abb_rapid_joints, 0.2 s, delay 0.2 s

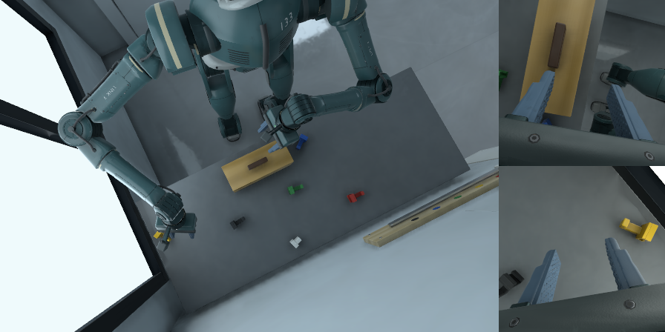R joints 70 69 -84 100 -121 65 59, 518 -403 134, 40 -15 -90, -35 -94 0, 52. L joints 54 16 -61 122 -118 96 5, 330 -50 205, 6 -42 -91, -99 -12 -1, 60. Torso joints 445. Base. Camera 504 -159 1213, -11 3 -99, 33 94 -1
T_ROB_R: MoveAbsJ [70.5,68.9,-83.6,100.4,-121.1,65.1,59.3], vmax, fine, tool0;
T_ROB_R: g_MoveTo 52.1;
T_ROB_L: MoveAbsJ [53.6,16.2,-61.0,122.0,-117.6,96.0,5.4], vmax, fine, tool0;
T_ROB_L: g_MoveTo 60.2;
Set_torso [445.2];
Set_base [0.0,0.0,0.0];

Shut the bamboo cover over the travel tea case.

Stop;
